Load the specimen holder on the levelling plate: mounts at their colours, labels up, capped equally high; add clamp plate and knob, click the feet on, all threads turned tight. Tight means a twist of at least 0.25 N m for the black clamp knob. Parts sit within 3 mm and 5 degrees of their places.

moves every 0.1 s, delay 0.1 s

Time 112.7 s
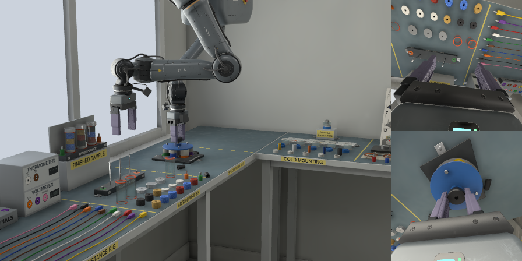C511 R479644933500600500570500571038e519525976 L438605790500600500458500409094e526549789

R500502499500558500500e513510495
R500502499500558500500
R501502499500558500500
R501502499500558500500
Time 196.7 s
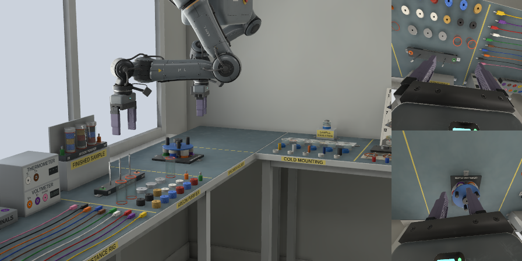C511 R505615934500600500475500403044e559517980 L438605790500600500458500409094e526549789

hold
hold
hold
hold
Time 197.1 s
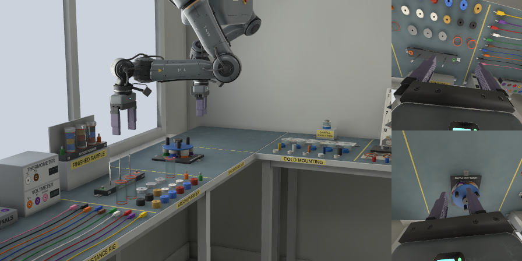C511 R505615934500600500475500403044e559517980 L438605790500600500458500409094e526549789

hold
hold
hold
hold
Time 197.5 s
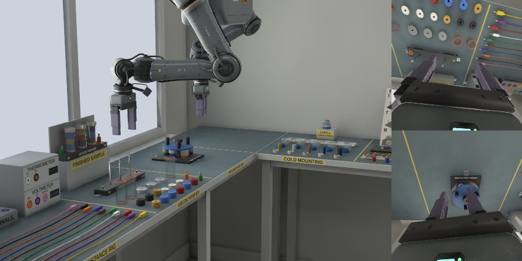C511 R505615934500600500475500403044e559517980 L438605790500600500458500409094e526549789

done
